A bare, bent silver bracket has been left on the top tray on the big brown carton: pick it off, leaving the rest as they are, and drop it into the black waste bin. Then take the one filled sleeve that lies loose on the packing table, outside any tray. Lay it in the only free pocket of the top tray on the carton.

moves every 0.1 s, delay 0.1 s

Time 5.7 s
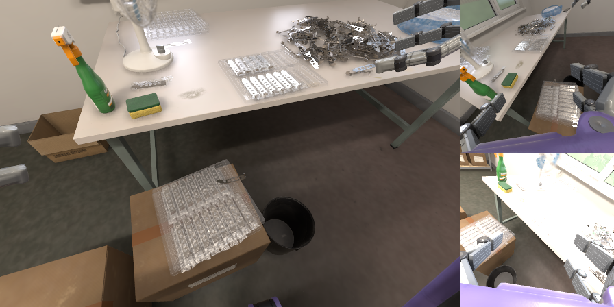C551 R574538347437555555559488580128e631569262 L426542297557549566574503433128e374575202

hold
R500502500 L500503500
R500508501e502505498 L500509501e498504497
R500516501e503511497 L500516501e496510496
R500523501499500500500e503518498 L500521501e496517497
R499526501e501522498 L500526501e498522498
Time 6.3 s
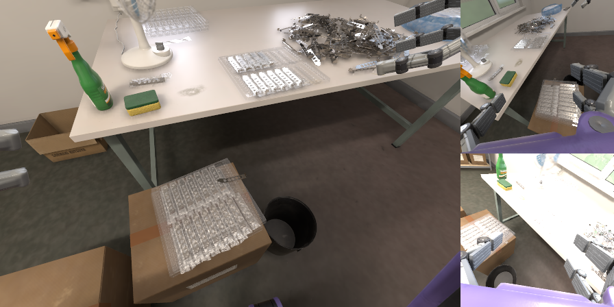C551 R575539345437556554559489580128e632567259 L426542295557549566574503433128e374573199

R499528501e500525497 L499529500499500500500e499525497
R500525500e500523499 L499525500e499523499
R500521500e500521501 L500520500e498521501
R500519500e500520502 L501518500e498520502
R500517500e500519502 L500517500e497519502
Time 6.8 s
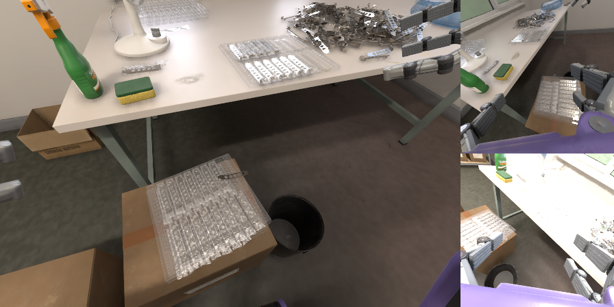C551 R576539341437556554559489580128e634566254 L428542291557549565574502433128e374572194

R500518500e500520502 L500518500e498520502
R500518500e500520502 L500518500e498520502
R500518500e500519501 L500517500e498520502
R500516499e500518501 L501516500e498519502
R500515499e500517501 L501515499501500500500e498518502
